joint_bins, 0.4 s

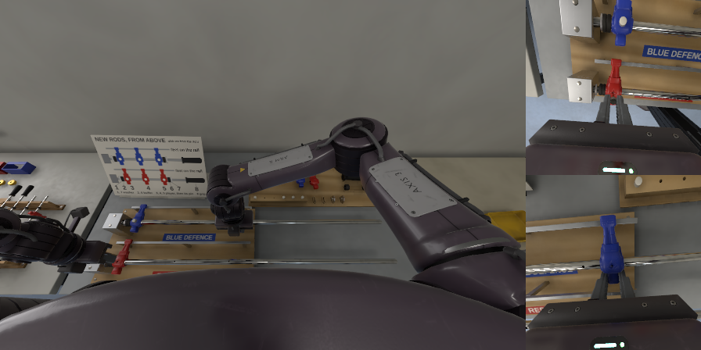R joints 80 -5 -109 93 -72 -12 7, 320 88 80, 1 0 -100, 1 -100 0, 19. L joints 87 118 -110 126 -71 -12 -84, 215 458 134, 0 0 -100, 0 -100 0, 10. Torso joints 821. Base. Head 0 56. Camera 125 4 712, 56 0 -83, 0 -100 0

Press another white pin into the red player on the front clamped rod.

128 128 128 128 128 128 128 25 128 128 128 129 128 128 129 0 128 128 128 128 128 128
